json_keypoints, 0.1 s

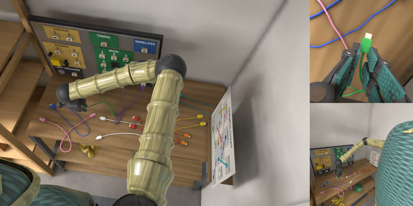R 700 -42 858, 22 -10 -97, 96 -16 24, 15. Camera 33 -214 1954, 49 -17 -85, -21 -98 8
{"arm": {"points": [673.8, -29.3, 974.1, 683.7, -38.8, 853.6, 717.1, -44.3, 861.8]}}

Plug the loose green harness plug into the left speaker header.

{"arm": {"points": [696.7, -14.0, 976.4, 713.0, -20.4, 857.3, 730.2, -29.7, 861.8]}}
